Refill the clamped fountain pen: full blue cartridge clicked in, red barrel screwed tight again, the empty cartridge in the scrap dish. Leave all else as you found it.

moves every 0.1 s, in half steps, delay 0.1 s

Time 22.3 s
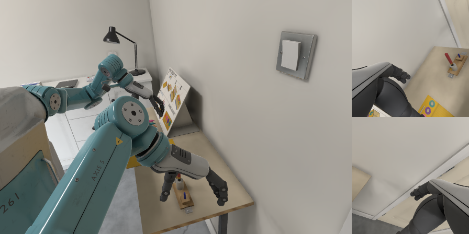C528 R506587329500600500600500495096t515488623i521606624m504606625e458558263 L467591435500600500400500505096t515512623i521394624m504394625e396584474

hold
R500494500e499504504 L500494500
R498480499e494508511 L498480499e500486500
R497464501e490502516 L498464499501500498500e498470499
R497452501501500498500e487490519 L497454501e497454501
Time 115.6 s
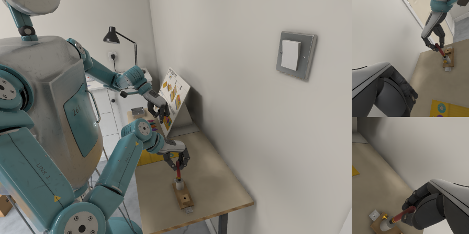C528 R495624394507600502596493529005t514537624i524556626m506557625e449591316 L479606447507600497412508546000t521456580i517452624m506456574e414581517

R499500502499590497500e488526606
R499500502498542499500
hold
Rt504511496i498493497
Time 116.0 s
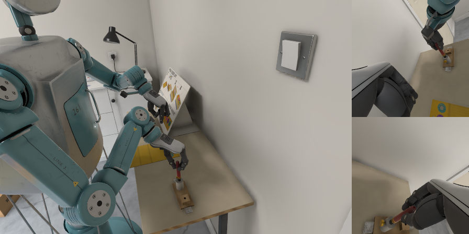C528 R495624394507600498594492467005t514537624i524556626m506556625e446598336 L479606447507600496412508546000t521456580i517452624m506456574e413581517

Rt503511497
Rt501505499i499497499m500498500
Rt499500500i501500500m500501500
Rt500499500i500501500
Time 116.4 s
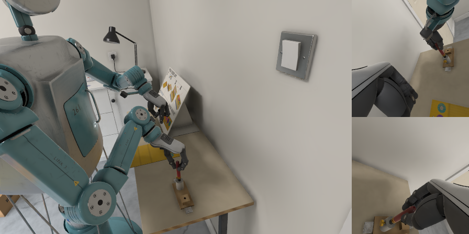C528 R495624394507600497594492467007t514536625i524557626m506557625e446598336 L479607447507600496412508546000t521456580i517452624m506456574e413581517

Rt500499500i500502500m500502500
R500500500500494500500t500498500i499502500m500502500
R500500500500488500500t500497500i500503500m500504500
R501500498500464500500t501494500i500506500m500508500
R501500498500428500500m500506500
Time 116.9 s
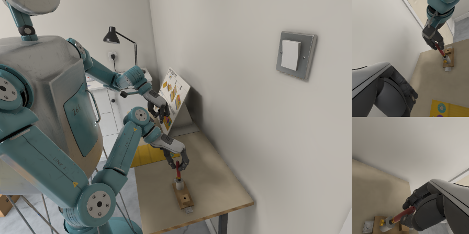C528 R495624394508600498596492474012t514533625i524560626m506560625e446598335 L479607447507600496412508546000t521456580i517452624m506456574e413581517

R499500496500402500500t501497499m500503500e519460388
R499500497499390502500
R501502498499384502500
R501500498501382503500e540410412
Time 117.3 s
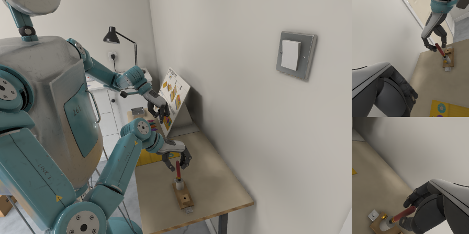C528 R495624394507600502589493546020t515529624i524565626m506564625e449590314 L479607447507600496412508546000t521456580i517452624m506456574e414581517

R501498496501390503500
R503498497501402503500i500499499
R504498499501410503500
R506498500501414503500
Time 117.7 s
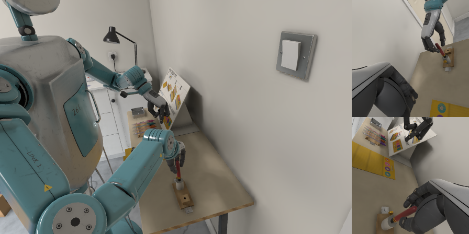C528 R495624393503600505531494595020t515529624i524564625m506564625e458573302 L479607447507600496412508546000t521456580i517452624m506456574e413581517

R504498499501414503500
R502498501502410501500
R501498503502398501500
R502498505501386503500
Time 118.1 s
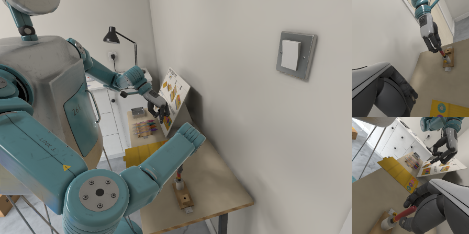C528 R496624393498600506466494594020t515529624i524564625m506564625e467567309 L479607447507600497412508546000t521456580i517452624m506456574e413581517

R502498505499382502500
R501500504500382500500
R501500503498382499500
R501500503498382499500
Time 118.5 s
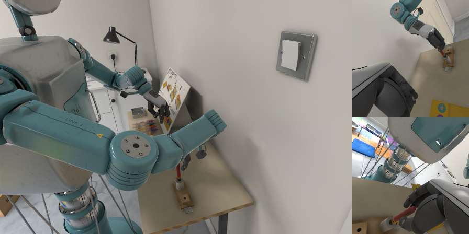C528 R496624394493600503406493534020t515529624i524564625m506564625e477565333 L479607447507600497412508546000t521456580i517452624m506456574e413581517

R499500504498382499500e507462613
R499500502496396499500
R502498501496440499500
R500500500498480499500
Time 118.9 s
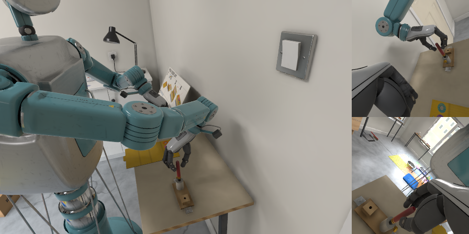C528 R496624394493600497410492458020t515529624i524564625m506564625e479558356 L479607447507600496412508546000t521456580i517452624m506456574e413581517

hold
hold
Rt500502500i500498500m500497500
R500500500500502500500t500503500i500497500m500495500
R500500500502504501500
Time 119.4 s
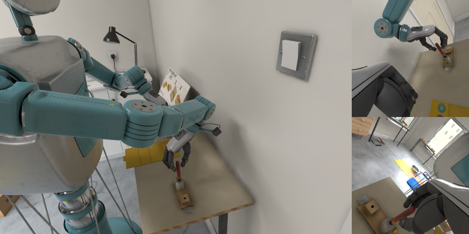C528 R496623394494600496411493455019t515530624i524563625m506564625e479558358 L479607447507600496412508546000t521456580i517452624m506456574e413581517

R500502500500506500500t500503500i500497500m500495500
R500502500500510500500t500503500i500497500m500495500
R500500500500518500500i500497500m500495500e504496489
R501500498501546498500t500503501i500496501m500495500
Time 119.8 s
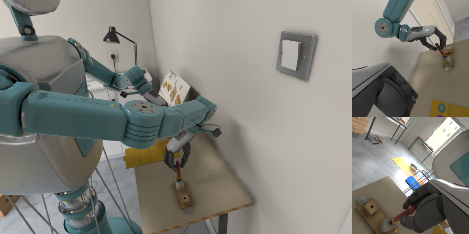C528 R496624394493600496410493458012t515533624i524560625m506559625e479558357 L479607447507600496412508546000t521456580i517452624m506456574e413581517

R501500498501578498500t500498501m500501500
R501500496502600501500t500498500i500495500
R501502496502612501500t501504499i499499499m500497499e493520383
R501502496500618500500t501508498i499498498m500494498
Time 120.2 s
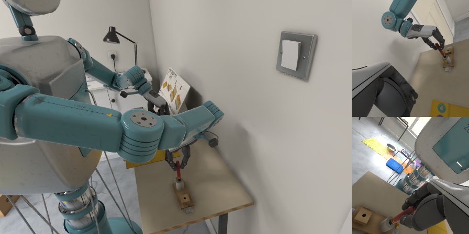C528 R496624394494600500401494509009t515533625i524556626m506557626e480561345 L479606447507600496412508546000t521456580i517452624m506456574e413581517

R499500497500620500500t501512497i499496498m500492497
R499500497502620501500e457514370
R499500496503616499500
R497500497503606499500
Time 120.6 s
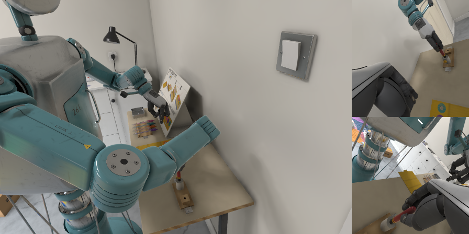C528 R496624394497600505443494582005t516536624i524556625m507556626e473564318 L479607447507600496412508546000t521456580i517452624m506456574e413581517

R497500497502596501500t500508497m499493497
R496502499502588501500e455524452
R496500501503586499500e439564474
R496500501503588499500e435578492
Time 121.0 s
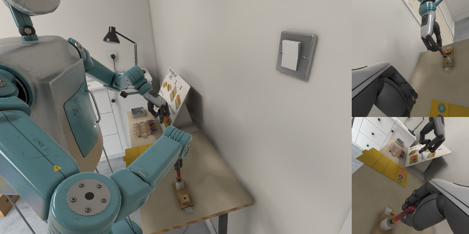C528 R496624393501600506505494600005t516537624i524556625m507556626e464566303 L479607447507600496412508546000t521456580i517452624m506456574e413581517

R496502501500596500500
R497500501501608498500
R497500501501618498500
R499500502501620498500
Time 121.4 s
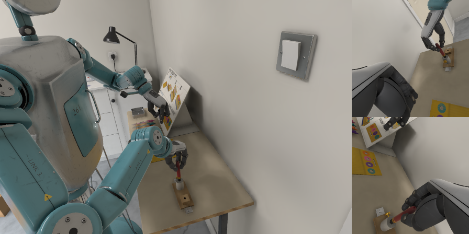C528 R495624394505600504574493567005t515536624i524556625m506556626e452582306 L479607447507600496412508546000t521456580i517452624m506456574e413581517

R499500502501620498500
R499500502499620497500e477552636
R497498501498590499500
R497498501498542499500t501510497
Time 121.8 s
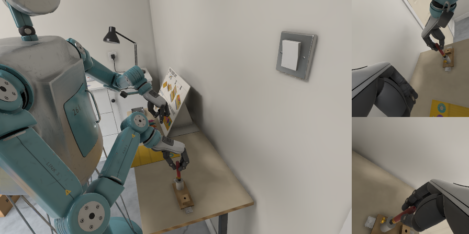C528 R495624394508600500599492485005t515536624i524556625m506555626e445597330 L479607447507600497412508546000t521456580i517452624m506456574e414581517

hold
hold
Rt501505499i499497499m500495498
Rt500502499i499498499m500498499
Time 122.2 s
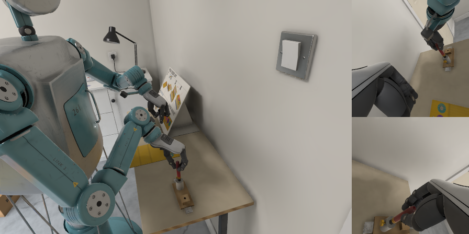C528 R495624394508600498594492468005t515536624i524556625m506555626e445599337 L479607447507600496412508546000t521456580i517452624m506456574e414581517

Rt499500500i500500499m500500499
Rt500499500i500501500m500501500
R500500500500498500500t500499500i500502500m500501500
R500500500500494500500t500498500i500502500m500502500
R500500500500482500500t500497500i500503500m500503500
R501500498500450500500t500495500i500506500m500508499
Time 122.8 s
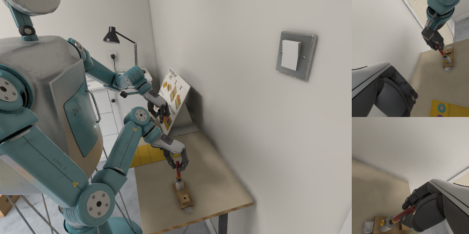C528 R495624394508600497595492469009t515534624i525558625m507558626e445598336 L479607447507600496412508546000t521456580i517452624m506456574e413581517

R501500498500418500500t500496500m500508499e514470401
R499500496500396500500t500498500i499503500m500504499
R499500496500386500500
R501500498499382502500
